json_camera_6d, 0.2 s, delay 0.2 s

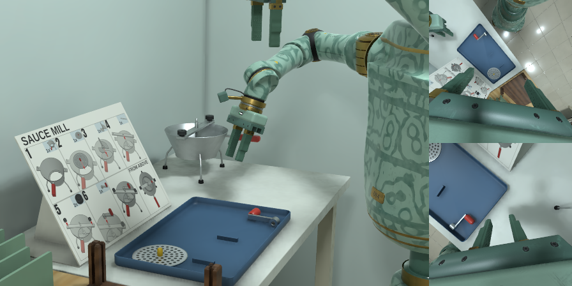R 54 30 1786, -32 94 7, -50 -23 83, 37. L 103 -215 1396, -1 97 25, 23 25 -94, 110. Base. Camera 612, 1 -97 -25
{"right": {"position": [0.054, 0.030, 1.786], "rotation": [-0.806, -0.231, -0.545, -0.498, -0.235, 0.835], "gripper": 0.037}, "left": {"position": [0.103, -0.215, 1.396], "rotation": [0.972, -0.046, 0.230, 0.234, 0.247, -0.940], "gripper": 0.110}, "base": [0.000, 0.000, 0.000]}

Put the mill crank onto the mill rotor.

{"right": {"position": [0.090, 0.084, 1.712], "rotation": [-0.526, -0.288, -0.800, -0.796, -0.165, 0.583], "gripper": 0.037}, "left": {"position": [0.103, -0.215, 1.396], "rotation": [0.972, -0.046, 0.230, 0.234, 0.247, -0.940], "gripper": 0.110}, "base": [0.000, 0.000, 0.000]}
